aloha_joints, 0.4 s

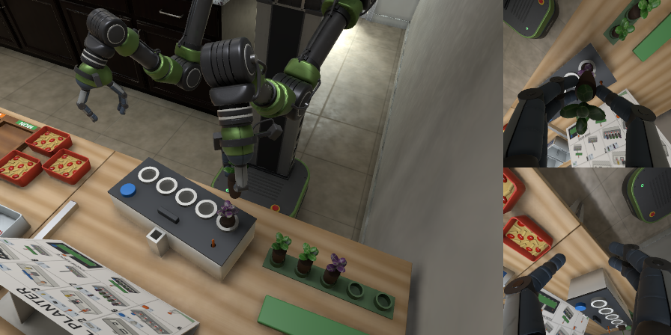R joints 13 21 121 -7 -102 -161, 561 -324 151, 8 12 -99, -84 54 0, 60, tips 0 -39 145, 12 38 146, -12 38 146. L joints -11 54 83 -29 -107 -148, 709 152 265, -3 -1 -100, 79 61 -4, 23, tips 0 20 144, 12 -20 146, -12 -20 146. Torso joints 578. Base. Camera 1100 322 788, -62 -22 -75, -39 92 6
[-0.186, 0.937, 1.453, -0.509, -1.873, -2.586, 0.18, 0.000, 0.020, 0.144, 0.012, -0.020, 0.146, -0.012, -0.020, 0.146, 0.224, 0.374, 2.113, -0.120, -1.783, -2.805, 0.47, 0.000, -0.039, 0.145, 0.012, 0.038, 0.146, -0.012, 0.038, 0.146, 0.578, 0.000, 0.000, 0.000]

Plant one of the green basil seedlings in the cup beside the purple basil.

[-0.307, 0.867, 1.371, -0.524, -1.774, -2.444, 0.06, 0.000, 0.015, 0.143, 0.012, -0.017, 0.145, -0.012, -0.016, 0.145, 0.224, 0.375, 2.112, -0.120, -1.783, -2.805, 0.48, 0.000, -0.039, 0.145, 0.012, 0.038, 0.146, -0.012, 0.039, 0.146, 0.578, 0.000, 0.000, 0.000]
